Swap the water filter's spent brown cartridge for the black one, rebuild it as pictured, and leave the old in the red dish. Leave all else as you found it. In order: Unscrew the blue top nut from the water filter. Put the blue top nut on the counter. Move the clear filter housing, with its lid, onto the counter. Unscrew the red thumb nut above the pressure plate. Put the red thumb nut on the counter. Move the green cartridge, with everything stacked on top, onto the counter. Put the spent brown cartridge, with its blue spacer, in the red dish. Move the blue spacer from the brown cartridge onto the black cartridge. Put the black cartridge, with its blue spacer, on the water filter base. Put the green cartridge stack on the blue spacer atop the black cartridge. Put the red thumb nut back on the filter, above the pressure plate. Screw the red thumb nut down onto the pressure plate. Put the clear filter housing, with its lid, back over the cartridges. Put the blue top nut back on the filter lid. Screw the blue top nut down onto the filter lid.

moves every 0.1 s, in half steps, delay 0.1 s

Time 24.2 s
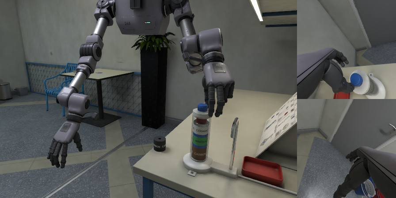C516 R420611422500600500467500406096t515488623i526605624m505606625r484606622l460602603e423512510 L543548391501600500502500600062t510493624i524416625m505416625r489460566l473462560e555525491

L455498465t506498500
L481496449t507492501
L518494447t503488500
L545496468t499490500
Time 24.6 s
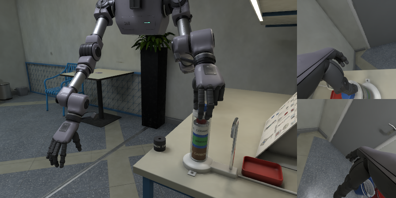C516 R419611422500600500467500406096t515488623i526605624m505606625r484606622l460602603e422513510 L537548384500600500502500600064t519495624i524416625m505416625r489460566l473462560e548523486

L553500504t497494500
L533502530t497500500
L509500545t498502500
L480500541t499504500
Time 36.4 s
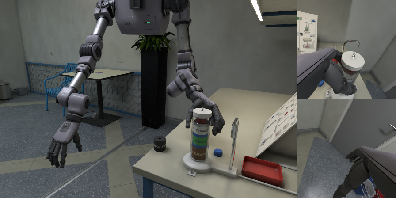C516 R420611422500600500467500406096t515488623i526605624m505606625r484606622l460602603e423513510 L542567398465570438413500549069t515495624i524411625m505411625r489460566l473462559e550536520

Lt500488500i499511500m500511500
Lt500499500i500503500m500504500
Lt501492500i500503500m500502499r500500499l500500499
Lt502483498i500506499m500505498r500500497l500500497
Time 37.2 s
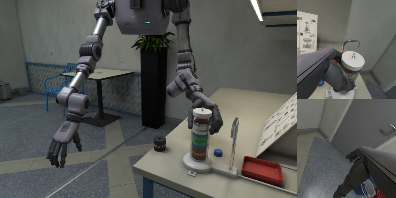C516 R420611422500600500467500406096t515488623i526605624m505606625r484606622l460602603e423513510 L542567398465571438413500549053t514487624i524419625m505419625r489460563l473462556e550536520

L500434500r500500497l500500498
L502422499r500499497l500499498
L502416499
L499416498r500499497l500499498
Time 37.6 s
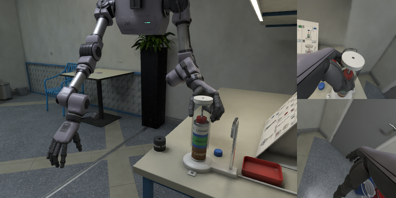C516 R420611422500600500467500406096t515488623i526605624m505606625r484606622l460602603e423513510 L542554398465570438413500549053t514487624i524419626m505419625r489459559l473462554e552536519

L499414498
L500416500
L500416500r500499499l500499498
L499418498
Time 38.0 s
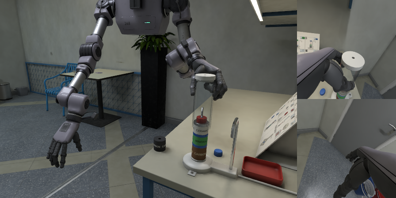C516 R420611422500600500467500406096t515488623i526605624m505606625r484606622l460602603e423513510 L542536398465570438413500549053t514487624i524419626m505419625r488458557l472461552e553534514

L499426498
L502438499
L502464499
L500488500
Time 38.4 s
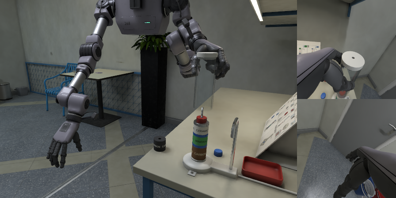C516 R420611422500600500467500406096t515488623i526605624m505606625r484606622l460602603e423513510 L542519398465570438413500549053t514487624i524419626m505419625r488458556l472460551e553532506

hold
hold
L510480512
L522466527
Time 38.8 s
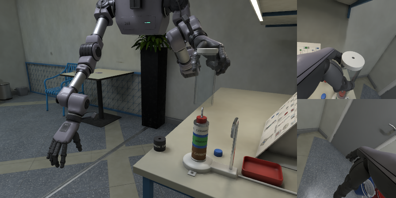C516 R419611422500600500467500406096t515488623i526605624m505606625r484606622l460602603e423513510 L542519398465571438413500549053t514487624i524419626m505419625r488458556l472460551e554532506

L532472539
L535494544
L539526549
L542554553
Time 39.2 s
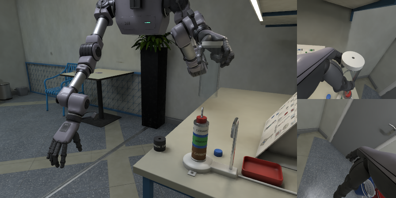C516 R420611422500600500467500406096t515488623i526605624m505606625r484606622l460602603e423513510 L549515407465570438413500549053t514487624i524419626m505419625r488458556l472460551e570529514

L542576553
L538586547
L532592541
L529594537
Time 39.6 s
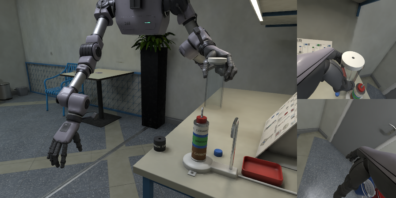C516 R420611422500600500467500406096t515488623i526605624m505606625r484606622l460602603e423513510 L557530417465570438413500549053t514487624i524419626m505419625r488458556l472460551e585524528

L527596536
L526596532
L523596529
L520598528
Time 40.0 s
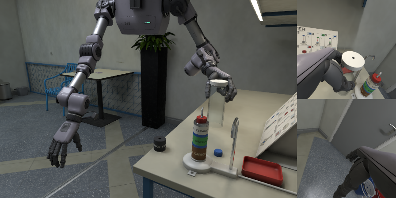C516 R420611422500600500467500406096t515488623i526605624m505606625r484606622l460602603e423513510 L564553425465570438413500549053t514487624i524419626m505419625r488458556l472460551e587522544

L517586522
L513570517
L508552508
L503534503t502483498i499509499m500508499
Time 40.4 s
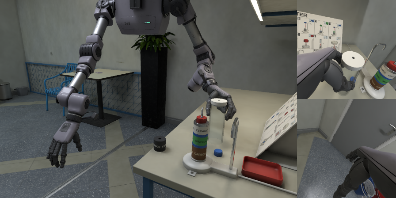C516 R420611422500600500467500406096t515488623i526605624m505606625r484606622l460602603e423513510 L567570429465570438413500549053t514487624i524419626m505419625r488458556l472460551e584524548

L500518500t501494500i500503500m500503500
Lt500501500i500499500m500499500
hold
Lt499500500i500499500m500499500
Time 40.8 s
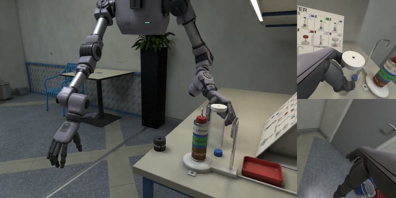C516 R420611422500600500467500406096t515488623i526605624m505606625r484606622l460602603e423512510 L567574430465570438413500549055t515488625i524418626m505419625r488458556l472460551e582525549

Lt499500500i500499500m500499500
Lt500503500i500497500m500497500
Lt500507500i501493500m500493500r500501503l500501502
Lt500510500i501491500m500491500r500501505l500501504
Lt500507500i501495500m500494500r500501505l500501505
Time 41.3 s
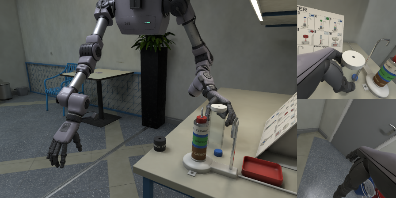C516 R420611422500600500467500406096t515488623i526605624m505606625r484606622l460602603e423513510 L567574430465570438413500549065t515493624i524413626m505413625r488458557l472460551e582525548

Li500498500r500501506l500501505
Lr500501505l500501504
Lr500501504l500501504
hold
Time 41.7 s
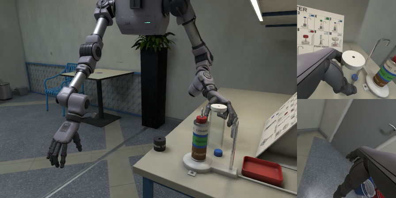C516 R420611422500600500467500406096t515488623i526605624m505606625r484606622l460602603e423513510 L567574430465570438413500549074t514498624i525409626m505409625r489460564l473462557e582525548

hold
L508480514t501499500r500500501
L513460525
L513444523
